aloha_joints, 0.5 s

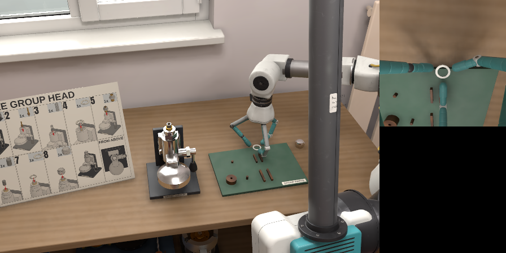R joints 129 37 -112 92 -74 81 -5, 621 -123 -9, 0 0 -100, -57 -82 0, 38, tips 0 -25 167, 22 13 167, -21 13 167. Torso joints 141. Base. Camera -351 365 928, 76 -20 -61, -27 -96 -2
[2.244, 0.653, -1.958, 1.599, -1.284, 1.412, -0.094, 0.22, 0.000, -0.025, 0.167, 0.022, 0.013, 0.167, -0.021, 0.013, 0.167, 0.141, 0.000, 0.000, 0.000]

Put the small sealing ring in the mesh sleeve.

[2.239, 0.651, -1.960, 1.598, -1.287, 1.407, -0.094, 0.22, 0.000, -0.025, 0.167, 0.023, 0.013, 0.167, -0.022, 0.013, 0.168, 0.141, 0.000, 0.000, 0.000]
